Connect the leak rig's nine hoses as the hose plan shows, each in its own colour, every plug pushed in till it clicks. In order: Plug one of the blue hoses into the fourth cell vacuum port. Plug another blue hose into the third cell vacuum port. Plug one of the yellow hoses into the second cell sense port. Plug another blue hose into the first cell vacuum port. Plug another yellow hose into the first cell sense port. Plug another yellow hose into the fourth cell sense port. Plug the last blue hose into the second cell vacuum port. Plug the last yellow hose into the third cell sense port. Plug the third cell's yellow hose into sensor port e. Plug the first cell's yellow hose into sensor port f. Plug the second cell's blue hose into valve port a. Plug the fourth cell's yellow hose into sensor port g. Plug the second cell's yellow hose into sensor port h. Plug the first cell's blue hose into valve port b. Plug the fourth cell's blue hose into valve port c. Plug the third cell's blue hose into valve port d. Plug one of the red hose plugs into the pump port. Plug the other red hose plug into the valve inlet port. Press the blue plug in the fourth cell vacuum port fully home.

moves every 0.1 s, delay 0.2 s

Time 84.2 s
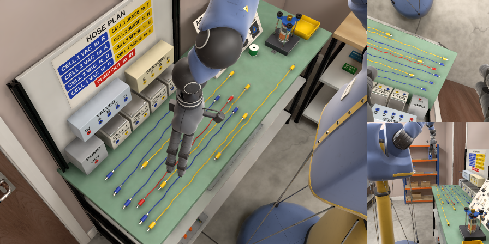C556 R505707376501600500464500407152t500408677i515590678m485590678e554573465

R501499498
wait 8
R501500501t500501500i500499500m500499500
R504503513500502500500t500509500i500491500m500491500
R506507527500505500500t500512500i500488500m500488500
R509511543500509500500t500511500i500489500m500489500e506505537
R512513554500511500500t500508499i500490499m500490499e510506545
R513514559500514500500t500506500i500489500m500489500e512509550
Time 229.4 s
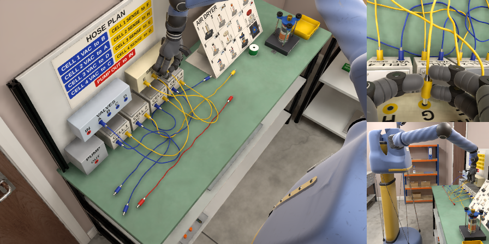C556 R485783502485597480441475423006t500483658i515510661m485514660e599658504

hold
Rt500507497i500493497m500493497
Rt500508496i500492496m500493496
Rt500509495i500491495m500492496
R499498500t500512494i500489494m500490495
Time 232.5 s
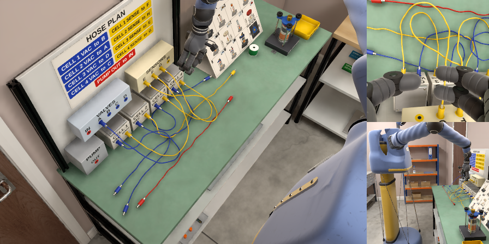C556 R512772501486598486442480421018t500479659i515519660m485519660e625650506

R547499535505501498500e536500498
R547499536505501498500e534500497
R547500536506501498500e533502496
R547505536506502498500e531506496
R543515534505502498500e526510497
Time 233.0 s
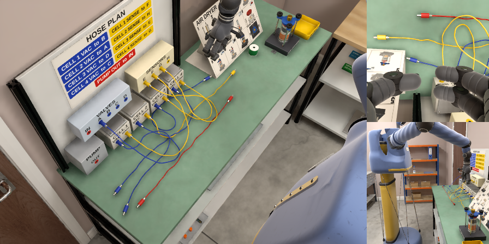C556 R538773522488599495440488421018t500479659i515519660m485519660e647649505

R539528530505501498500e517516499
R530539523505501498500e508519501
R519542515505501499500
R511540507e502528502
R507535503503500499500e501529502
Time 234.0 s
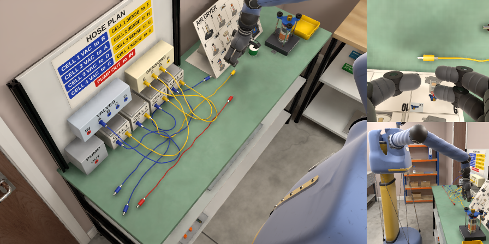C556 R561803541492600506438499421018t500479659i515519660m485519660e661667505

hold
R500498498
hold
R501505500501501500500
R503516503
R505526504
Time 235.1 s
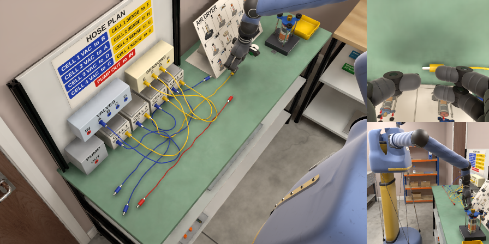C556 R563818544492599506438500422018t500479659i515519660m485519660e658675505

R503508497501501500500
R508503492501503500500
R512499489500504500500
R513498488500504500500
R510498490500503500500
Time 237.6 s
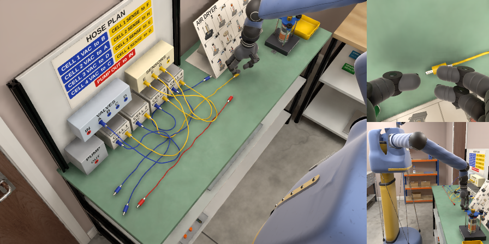C556 R569818541497600507405499470020t500478659i515521660m485520660e662678505

R499493498498527500500
R499494499498527500500
R499493499498527500500
R498492499498526501500e496501501
R497490498499523501500
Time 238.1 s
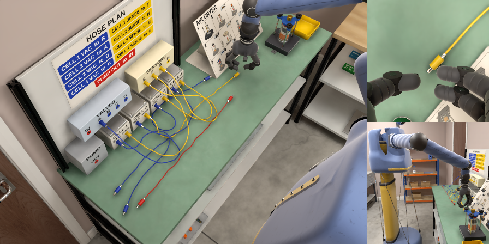C556 R569815540500600503402500521020t500478659i515521660m485520660e660680505

R496489498499519501500
R498492498499511500500
R499496498
hold
hold
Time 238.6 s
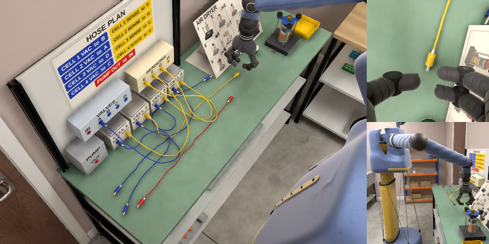C556 R568811540500600500417500556020t500478659i515521660m485520660e660680505

R494511494500502500500
R488524490500505500500
R488530489500505500500
R491527492501504501500
R495522494
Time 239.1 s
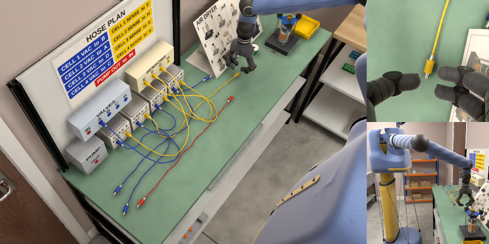C556 R565817538500600500419500559020t500478659i515521660m485520660e657683505

R498515497500501500500
R500506498
R500501498
Rt500499500m500501500
hold
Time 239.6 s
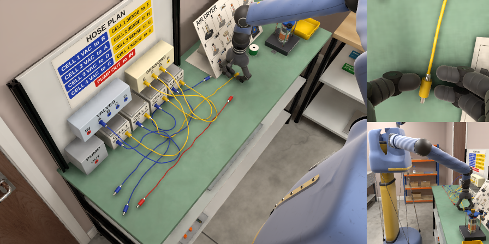C556 R562828536500600500422500563020t500478659i515521660m485520660e652688505

Rt500504500i500496500m500496500
hold
Ri500496500m500496500
Rt500503500i500496500m500495500
Rt500503500i500496500
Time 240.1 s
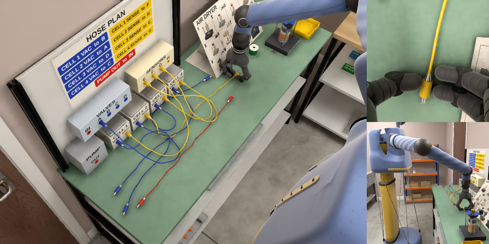C556 R562828536500600500422500562014t500481658i515518660m485518660e652689505

Ri500496501m500496501
Rt500498500i500496500m500501500
Ri500495500
Ri500495500
Ri500495500
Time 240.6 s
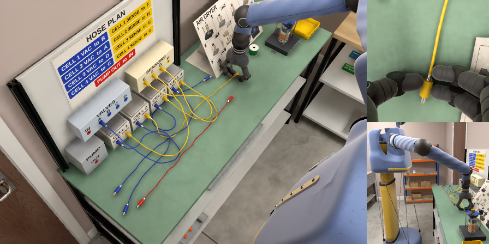C556 R562828536500600500422500562010t500482658i515514660m485515660e652689505

Ri500495501
hold
Rt500501500i500500501
Rt500504499i500499499m500498500
Rt500506498i500497498m500496499
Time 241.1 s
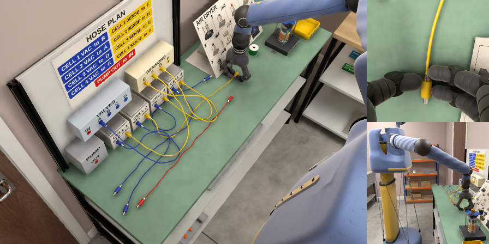C556 R562828536500600500422500563010t500480658i515509660m485516660e653689505

Rt500507497i500496498m500495498
R501498497i500495498
R502489494
R505479488501499500500
R511472475501495501500t500506498
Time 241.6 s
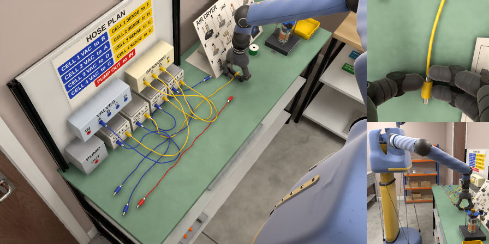C556 R563827536500600500422500562007t500483658i515510660m485515659e653689505

R517471461501491501500m500495498
R521474453501488501500e536489492
R523479447500486501500e536488491
R524482445500483502500
R523483445500482502500
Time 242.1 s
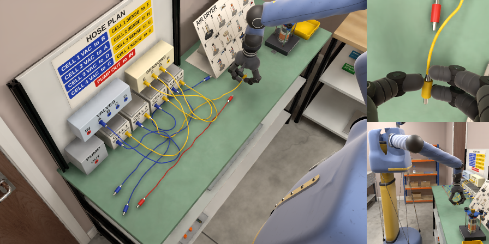C556 R571814518498600502414497550007t500483659i515510660m485515660e668683503

R519481445500481502500
R514475446500480502500
R504466450500479503500
R492459458499478503500e509489496
R477455473499477502500e494486504
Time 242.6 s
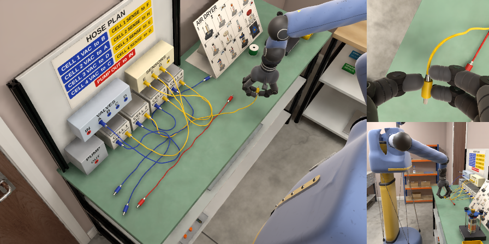C556 R581803490492600503402492517007t500483659i515510660m485515659e686679496

R465454487499477502500e481485509
R455459498498477502500
R450466505498477503500
R446474510498478503500
R445482514499479503500e458492514
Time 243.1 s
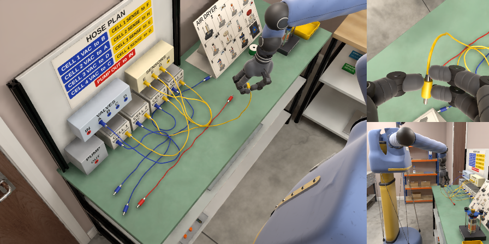C556 R564780480486599497404486475007t500483659i515510660m485515659e681672499

R444489517499479503500e455494513
R443493519499480503500e452496511
R444498520499482503500e451498509
R444500522499483503500
R446503523499485502500
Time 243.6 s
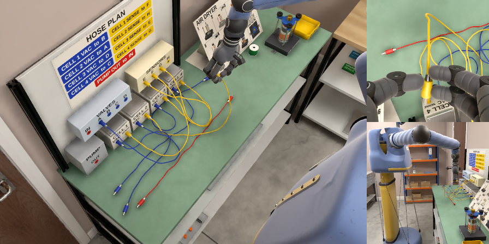C556 R534774490484598488422480440007t500483659i515510660m485515659e655668506

R448506523499487502500
R454509522500489502500e452504501
R460511521500492502500e457503500
R469511518501496501500
R477510515
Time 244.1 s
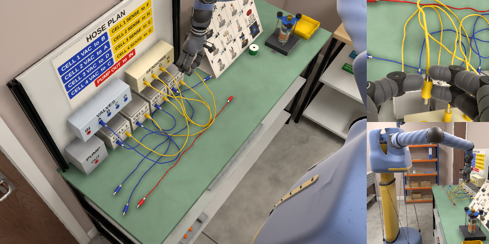C556 R506778502485597481441476423007t500483659i515510660m485515659e627668508

R483509512
R488507508
R494503503
R498500500
R500498499
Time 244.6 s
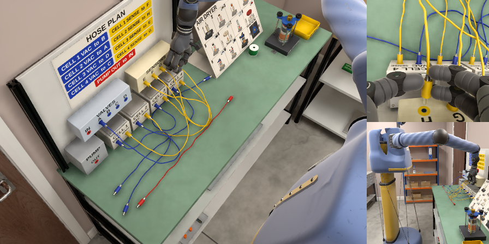C556 R495783510485597481442476422007t500483659i515510660m485515659e612671507

hold
hold
hold
R499499498
hold
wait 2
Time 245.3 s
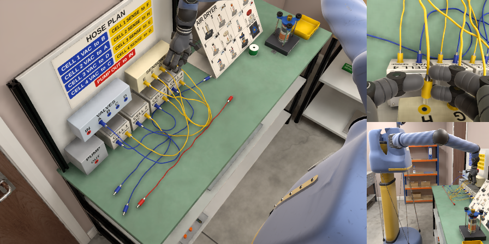C556 R495784510485597481442476422007t500483659i515510660m485515659e611671507

hold
R498497501499500500500t500507496i500493497m500494498
R496497504t500509495i500492496m500493497
R495498504
R495498502t500507497i500494497m500495498
R496498502
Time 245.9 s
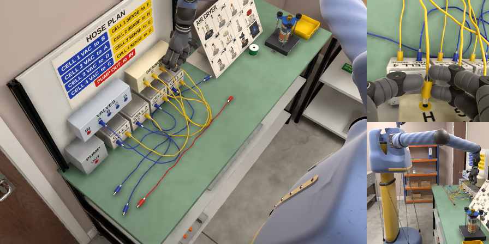C556 R493783512485597480442475422006t500483658i515509660m485514660e610671507

R497498502
R498498500
Rm500494497
Rt500508496i500493497m500493497
Rt500509495i500492496
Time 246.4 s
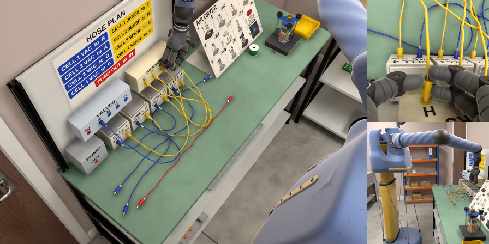C556 R492783513485597480442475422006t500483659i515509660m485515660e608671507

Rt500512493i500490495m500490495
R498498500t500517490i500486492m500486493
R496498501t500518489i500485491m500485492
R495498503
R494498503
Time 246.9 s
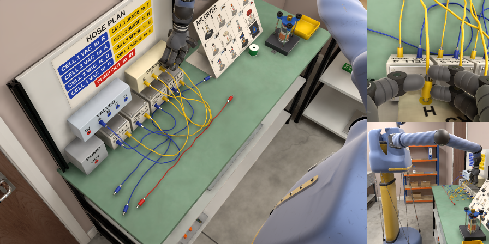C556 R491783513485597480442475422005t500484659i515509660m485514660e608671506

R494498503500499500500
R493498504501497500500
hold
hold
hold
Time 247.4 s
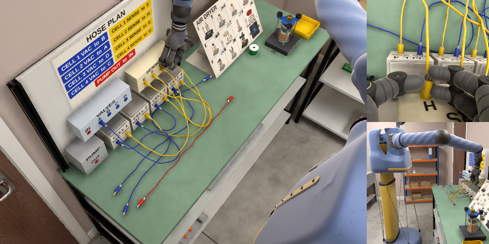C556 R490783514486597481444476421004t500484659i515509660m485514660e605671506

R499498500
R500498499t500513492i500491494m500490495
Rt500503497i500502498m500499498
R500496498t500496500i500509500m500505500
R505487494t500495500i500510500m500505500
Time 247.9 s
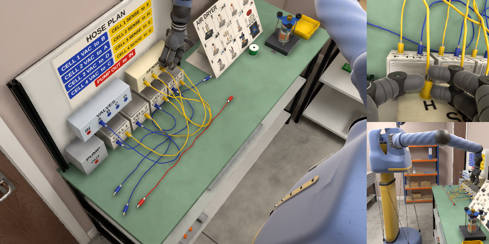C556 R490783514485597481444476420005t500484659i515509660m485514660e605671506

R512477488t500495500i500509500m500505500
R525475477500498500500i500504500m500503500
R534478465500495500500t500499500m500501500e534490504
R526485452500490499500
R509490441501487498500t500501500
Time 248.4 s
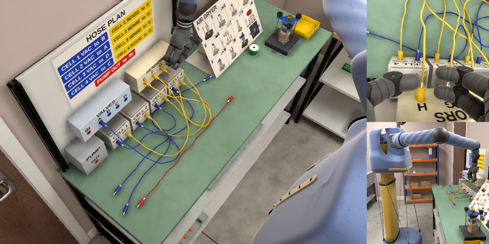C556 R495776510486597481445476420018t500479658i515520660m485520660e613668507

R491497436501484498500
R478498437501482498500e463493496
R473499438501480498500e450478491
R473498439502479499500e447479488
R474497440502479499500e448489487
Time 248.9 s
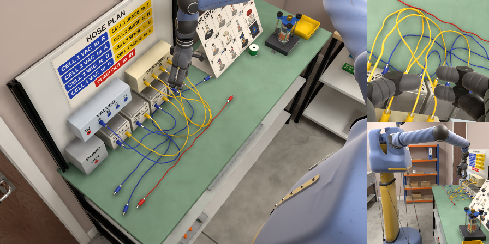C556 R497772477493598481470480407018t500479658i515520660m485520660e610664507

R474498439502478499500e446495485
R473499439502476500500e444494481
R472499439503475500500
R472498440503476501500
R472498440503476501500
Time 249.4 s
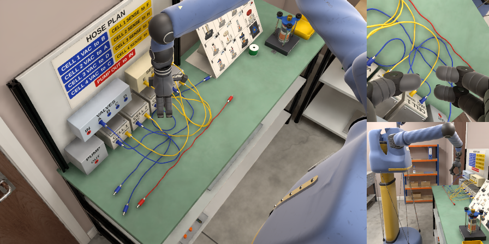C556 R483772445501599484511484402018t500479658i515520660m485520660e581655498

R473499440503475501500e445492468
R473498440503475501500
R473498439502475502500
R474499440502476502500
R474499440502477502500e453495458
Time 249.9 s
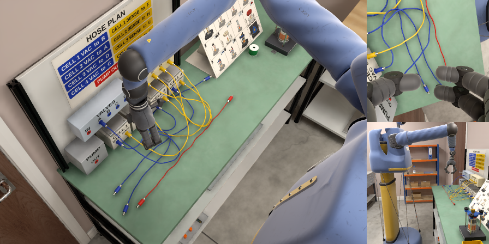C556 R468772413505600492555490417018t500479658i515520660m485520660e549651481

R473500440502477502500e455493455
R474504440502478503500
R476512443502479503500
R479528452501480503500
R483543464501482503500
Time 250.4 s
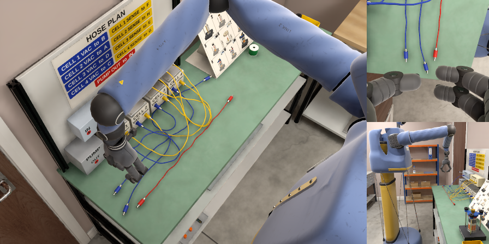C556 R453773381504600498585495448018t500479658i515520660m485520660e524648457

R491551479500484502500e481528477
R497552490500486502500e489532488
R501548497500489503500e496538498
R502541501500492503500e500534501
R502532501500495502500e500526501
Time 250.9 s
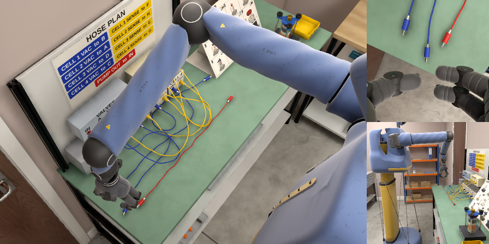C556 R447798367502600500597498477018t500479658i515520660m485520660e510661440

R501524501500497501500e500520500
R500510500
hold
hold
hold
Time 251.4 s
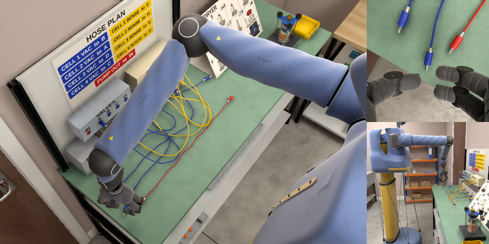C556 R447811367500600499599499484018t500479658i515520660m485520660e509673439

hold
hold
R500500500
R501500500
R501499500
hold
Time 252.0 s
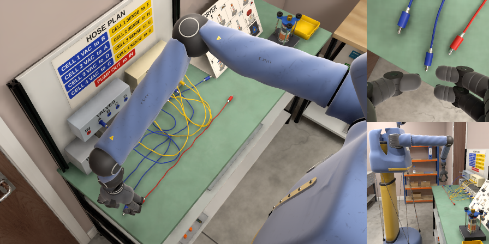C556 R447811367500600499599500484018t500479658i515520660m485520660e509673440

hold
hold
R501510507t500498500i500501500m500501500
R502520515501501500500
R503524515
R502523510
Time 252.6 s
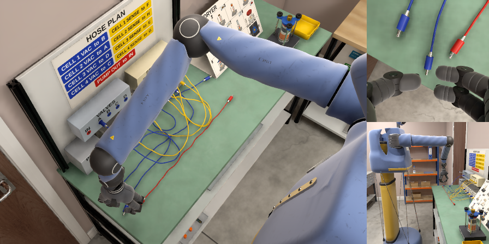C556 R447815370500600500599500484019t500479658i515520660m485520660e510674440

R501519505
R500514502500501501500
R495507501501504501500
R490502503501506500500
R488500503500507500500
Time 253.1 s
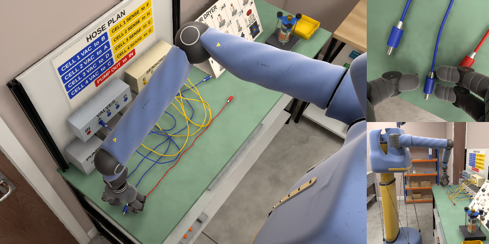C556 R447825375500600500598500482021t500477659i515521660m485521660e511681442

R488502504500507501500
R493505502500505501500
R498507501500502500500
hold
R501501499
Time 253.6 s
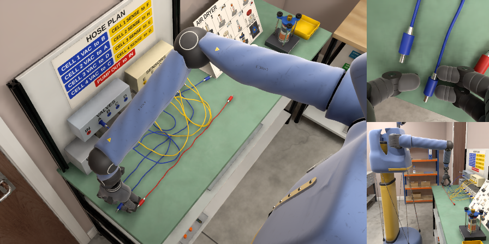C556 R442827376500600500596500471021t500477659i515521660m485521660e510685440

Ri500501501
Rm500501501
Rt500500501
R502500499
R504500498
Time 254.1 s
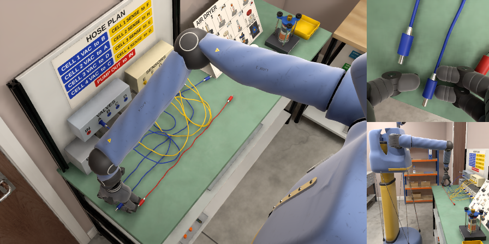C556 R442828376500600500596500471020t500477658i515520659m485520659e510686440

hold
Ri500501501m500501501
Rt500501501
Rm500501502
Rt500505500i500497501m500497501
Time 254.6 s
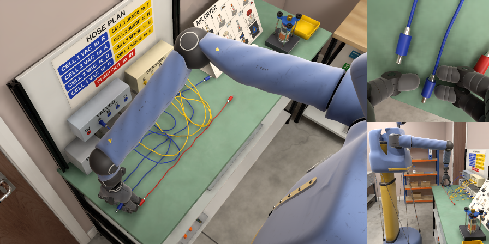C556 R443828376500600500596500471021t500477659i515521660m485521660e510685440

Rt500505500i500495500m500495500
Rt500505500i500495500m500495500
Rt500504500i500495500m500495500
Ri500495500m500495500
Rt500498500i500495500m500495500
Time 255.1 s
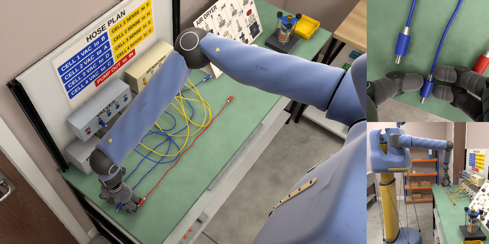C556 R443828376500600500596500471012t500482659i515517660m485516660e510685440

Ri500495500m500501500
Ri500494500m500501500
hold
Ri500495500
Ri500498500
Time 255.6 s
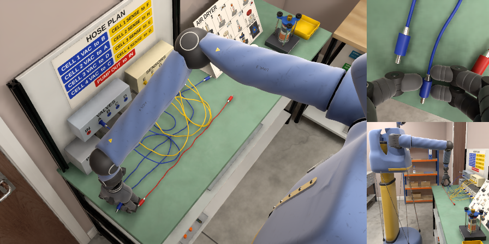C556 R443828376500600500596500471010t500481659i515512660m485515660e510685440

Rt500503499i500498499m500498499
Rt500506498i500497498m500496499
Rt500508497i500495497m500495498
R500498499
R500488499m500495498
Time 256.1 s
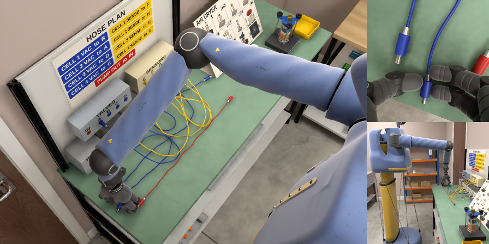C556 R443828376500600500596500471008t500482658i515511660m485514660e510686440

R500474499500503500500e501481504
R501456499500511499500t500504498i500496498m500496498
R501446498499519498500i500495498
R501443498498526497500
R501444500497529496500t500505497
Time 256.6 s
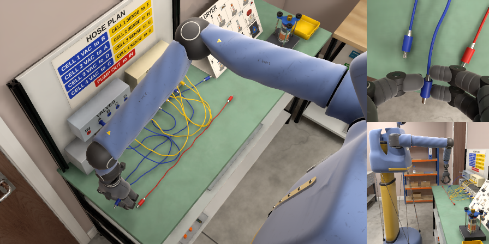C556 R443814376500600500592500461007t500483658i515511660m485514660e511678442

R501448502497530496500t500506497i500494497m500495498
R501452506497530497500
R503457513497530497500e513466516
R505463521496530497500e515454515
R506469528496530498500e523472525
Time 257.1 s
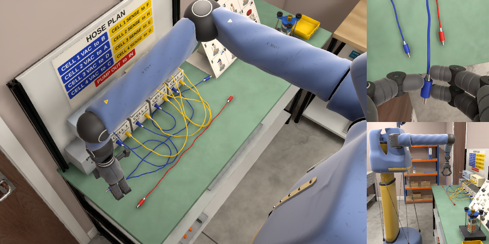C556 R444787378503600493558493419006t500483658i515511660m485514660e517669451

R508477535496530498500e530495534
R509485540495530499500e534507537
R509491543495530500500e538512539
R509496544496530500500e539514538
R508499545496530500500e538516533
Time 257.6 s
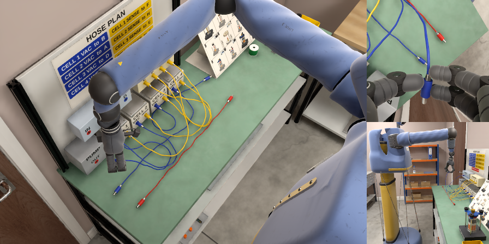C556 R447774396500599485506485401006t500483658i515511660m485514660e531657466

R505503548496529501500e539518531
R502505551497528502500
R496508550498524502500
R490513545498519501500
R484513537499512501500
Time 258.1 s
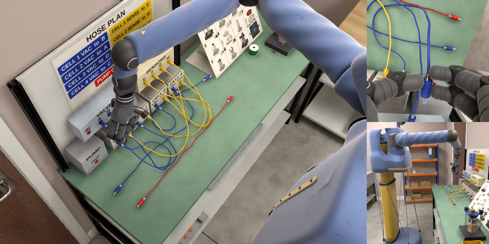C556 R449775420490598481458478412006t500483658i515511660m485514660e552665485

R483513526e496509499
R484510516e490503495
R487507510
R493504505
Rt500505498
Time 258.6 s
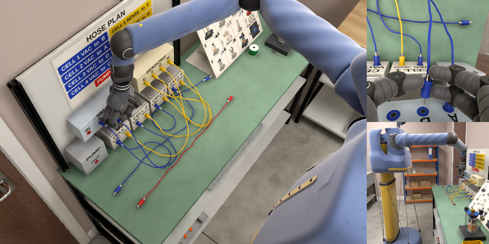C556 R441782440485597481442476422006t500483658i515511660m485514660e555671487

Rt500504498i500495498m500496498
hold
hold
hold
R499499497
